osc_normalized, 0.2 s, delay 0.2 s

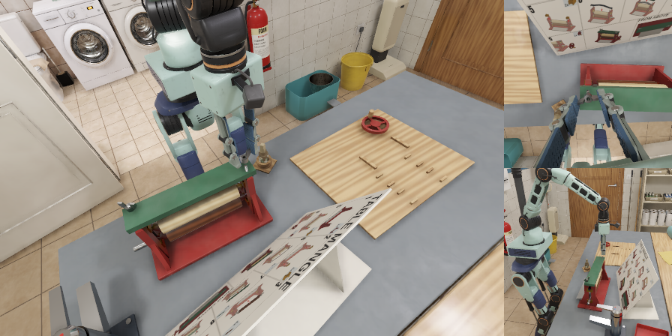R 519 -61 1061, 0 0 -100, 22 -98 0, 36. Base. Camera 848 -196 1407, -60 27 -75, 52 85 -11

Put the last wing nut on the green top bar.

[-0.002, 0.001, -0.026, 0.000, 0.000, 0.000, 0.61, 0.000, 0.000, 0.000]
